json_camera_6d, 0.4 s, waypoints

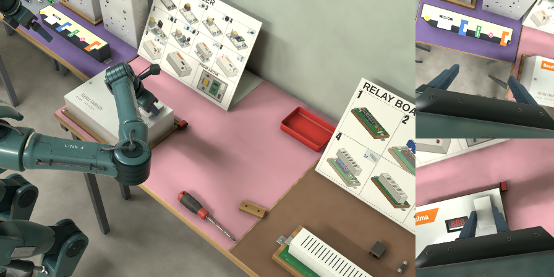R -171 -90 1554, 28 36 89, 74 51 -44, 35. L -541 -344 1654, 30 35 89, 74 50 -45, 110. Base. Camera 1214, 0 -65 -76
{"right": {"position": [-0.171, -0.090, 1.554], "rotation": [0.614, -0.781, 0.119, 0.737, 0.512, -0.442], "gripper": 0.035}, "left": {"position": [-0.541, -0.344, 1.654], "rotation": [0.604, -0.789, 0.113, 0.740, 0.503, -0.447], "gripper": 0.110}, "base": [0.000, 0.000, 0.000]}

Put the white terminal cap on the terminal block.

{"right": {"position": [-0.171, -0.083, 1.562], "rotation": [0.607, -0.785, 0.126, 0.744, 0.505, -0.438], "gripper": 0.000}, "left": {"position": [-0.542, -0.344, 1.654], "rotation": [0.604, -0.789, 0.113, 0.740, 0.503, -0.447], "gripper": 0.110}, "base": [0.000, 0.000, 0.000]}
